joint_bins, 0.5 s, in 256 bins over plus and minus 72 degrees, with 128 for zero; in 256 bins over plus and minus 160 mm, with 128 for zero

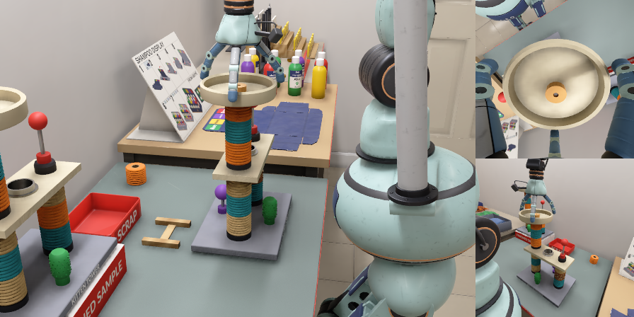R joints -22 -12 126 -3 59 -18, 276 109 385, 0 0 -100, 74 67 0, 142, tips 0 -95 138, 83 48 138, -83 48 138. Torso joints 281. Base. Camera -96 1153 706, 31 -86 -40, -94 -34 0

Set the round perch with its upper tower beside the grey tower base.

128 128 128 129 128 232 255 128 128 128 128 128 128 128 128 128 128 128 128 128
